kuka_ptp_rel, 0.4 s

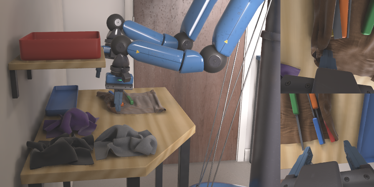R joints -10 21 93 8 -103 -90, 580 -94 80, 17 18 -97, 96 20 21, 78. L joints -10 19 86 -1 -100 -80, 559 135 15, 8 0 -100, -100 0 -8, 0. Torso joints 681. Base. Camera 638 1354 402, -13 -96 -27, -99 13 0

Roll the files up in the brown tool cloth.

R: PTP_REL {A1 -0.02, A2 -0.03, A3 0.08, A4 -0.01, A5 -0.03, A6 0.02}
R: GRIP(80.8)
L: PTP_REL {A1 0.78, A2 6.09, A3 -9.34, A4 0.08, A5 3.28, A6 -0.72}
L: GRIP(4.5)
